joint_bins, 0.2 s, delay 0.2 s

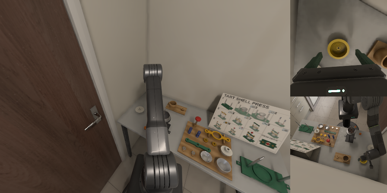R joints -16 68 49 0 63 6, 730 126 66, 0 0 -100, 17 -99 0, 110. Torso joints 508. Base. Camera -84 21 760, 75 18 -63, 24 -97 0

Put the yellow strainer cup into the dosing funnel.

128 133 128 128 122 128 255 128 128 128 128
